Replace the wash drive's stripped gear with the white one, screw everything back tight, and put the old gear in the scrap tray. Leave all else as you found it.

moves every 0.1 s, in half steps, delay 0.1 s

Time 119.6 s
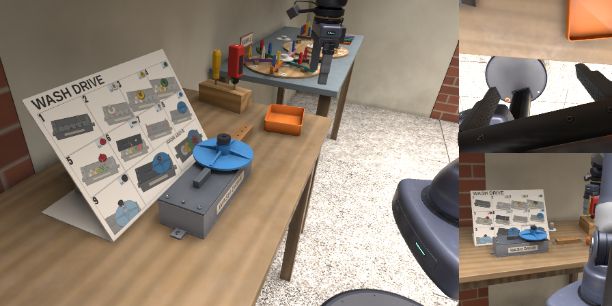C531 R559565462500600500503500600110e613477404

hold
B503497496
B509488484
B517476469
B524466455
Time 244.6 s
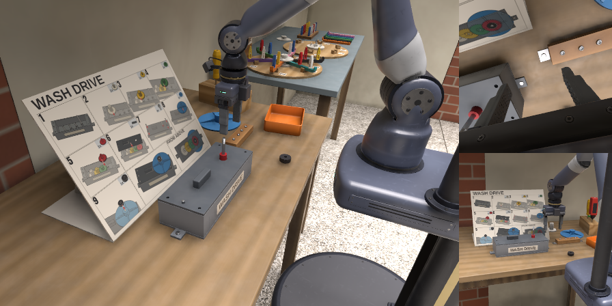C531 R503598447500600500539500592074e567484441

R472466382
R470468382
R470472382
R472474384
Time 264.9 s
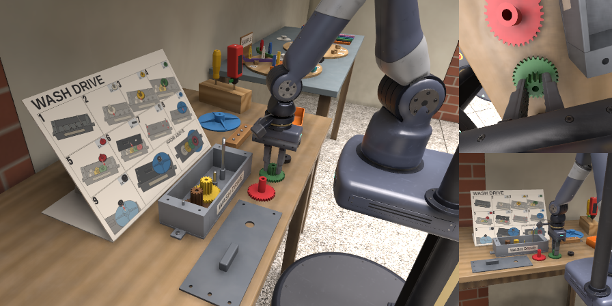C531 R533619430500600500408500539022e568483434

R502502502500500500522
hold
hold
hold
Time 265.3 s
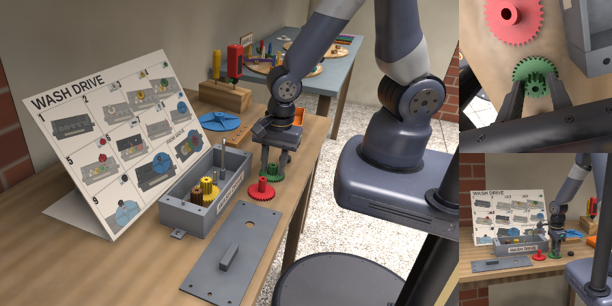C531 R533619431500600500408500539044e568484434

hold
hold
R500488500
R500468500
R496448496
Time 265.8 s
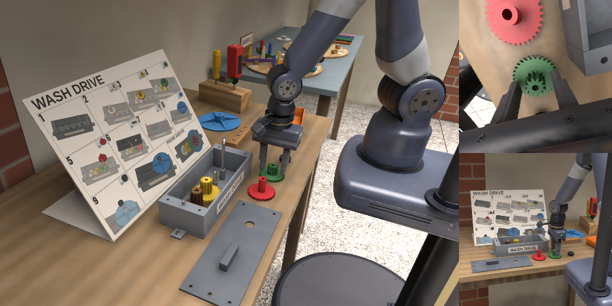C531 R533616431500600500408500539044e571482434

R488436491
R475432483
R457434472
R440444459
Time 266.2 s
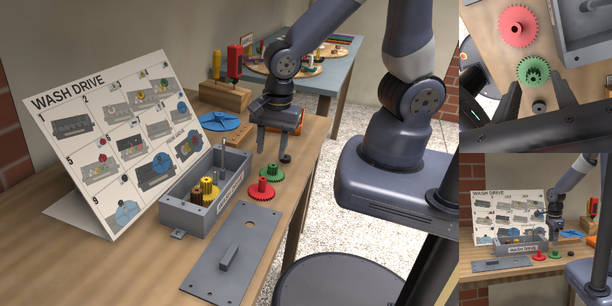C531 R528602426500600500408500539044e581478434

R425458448
R411472437
R407488433
R411502437
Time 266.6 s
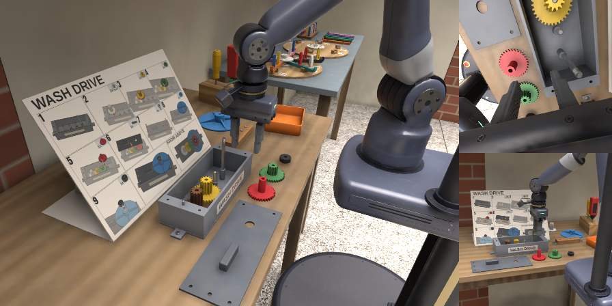C531 R509595413500600501408500539044e572482428

R421514446
R436528457
R455540470
R473550481
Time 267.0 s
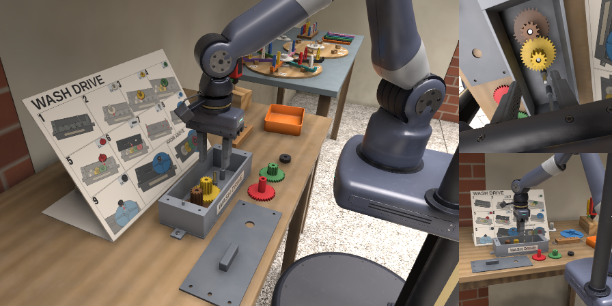C531 R495601403501600501408500539044e558491422

R488556491
R496550498
R500536500
R502520502
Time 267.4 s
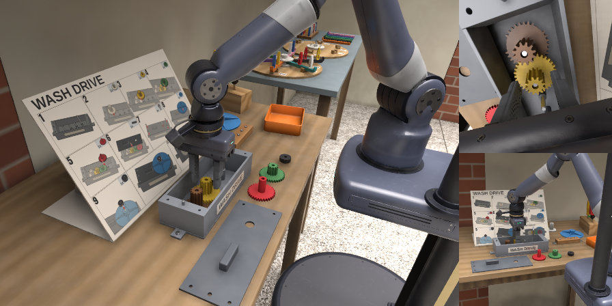C531 R493612401500600500408500539044e552496420

hold
hold
hold
R502498500500500500460
R502498500500500500460
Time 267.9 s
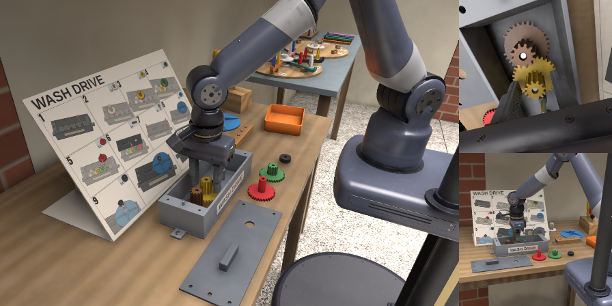C531 R493613402500600500408500539044e551496420

R502500502500500500460
R502500502500500500465
hold
hold
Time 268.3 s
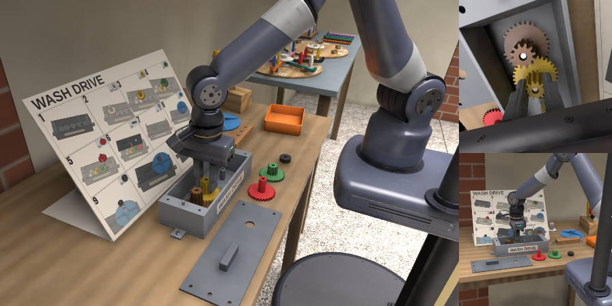C531 R493613402500600500408500539022e551496420

R502490500
R502476500
R502460500
R502448502
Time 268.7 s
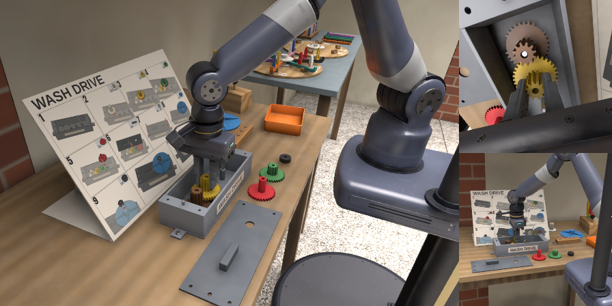C531 R493608401500600500408500539022e554494421

R502440500
R500434498
R499440490
R493452478
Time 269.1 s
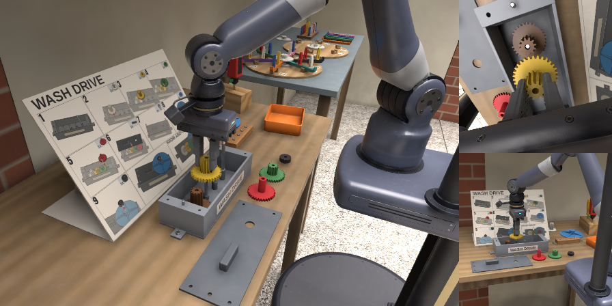C531 R493595400500600500408500539022e559490422

R488468457
R481482437
R472492416
R467504402
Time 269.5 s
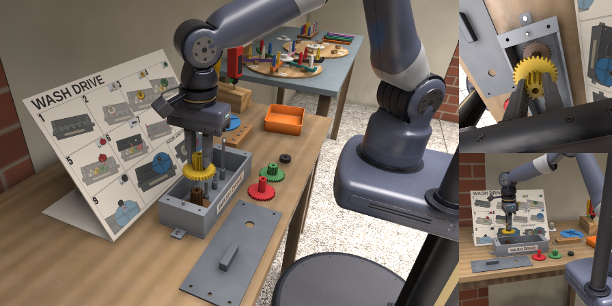C531 R488591387501600501408500539022e557493416

R465514394498500502500
R467522396
R471532408
R478544431
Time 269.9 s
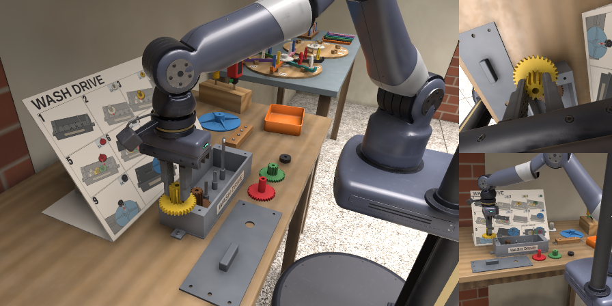C531 R481596365500600500408500539022e549505404

R484554453
R493560476
R499556490
R500544498
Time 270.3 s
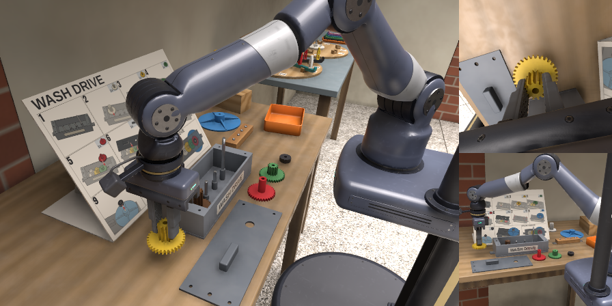C531 R478608357500600500408500539022e544514398

R502528500
R502510502
hold
hold
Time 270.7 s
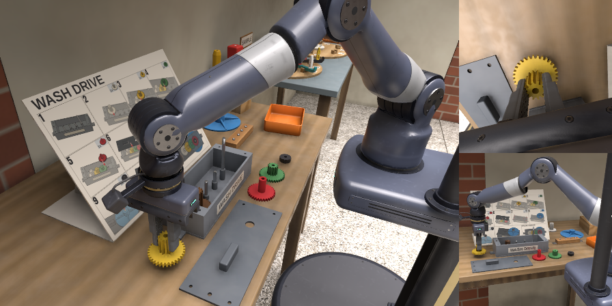C531 R478612357500600500408500539022e543516398

hold
R502508502
R504520502
R504522502
R502516500
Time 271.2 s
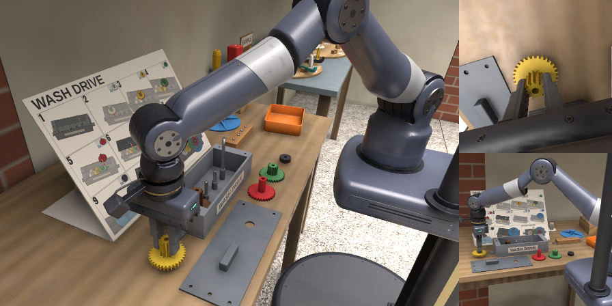C531 R479616357500600500408500539022e542517397

R500510500
R502508502
hold
hold
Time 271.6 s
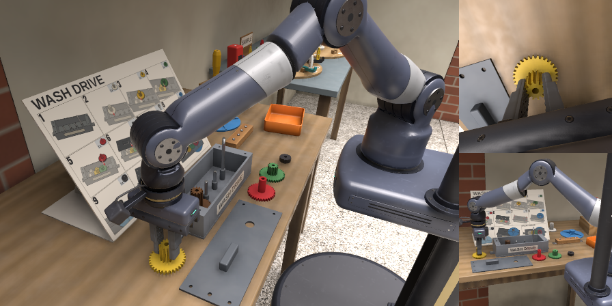C531 R478618357500600500408500539022e542518397

hold
R502502500500500500522
hold
hold
hold
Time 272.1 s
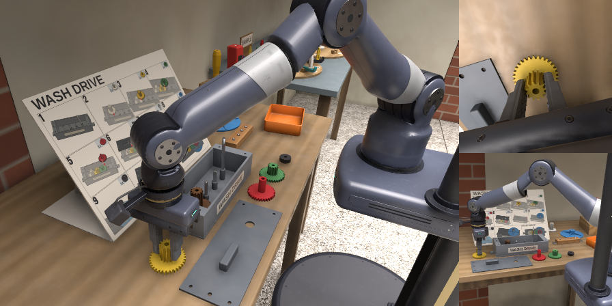C531 R478618357500600500408500539036e542519397

hold
hold
R502488502
R502470502
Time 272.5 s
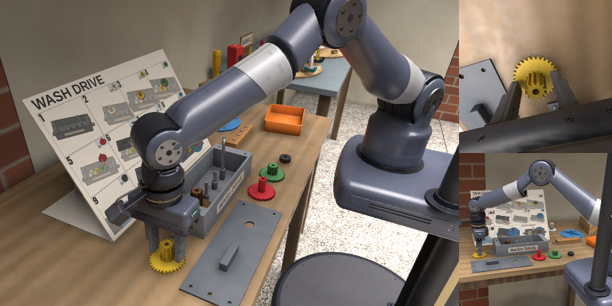C531 R479617357500600500408500539044e542518397

R503456510
R507450520
R512450539
R519456559
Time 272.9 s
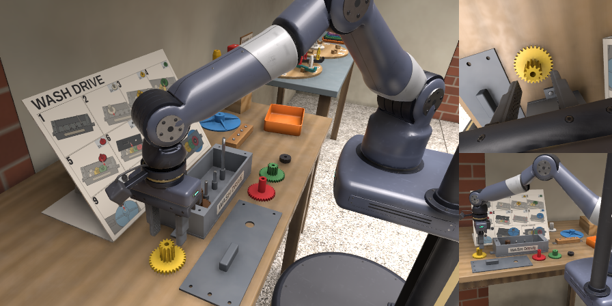C531 R480608362500600500408500539044e545511401

R526466577
R529474590
R529480590
R526490579
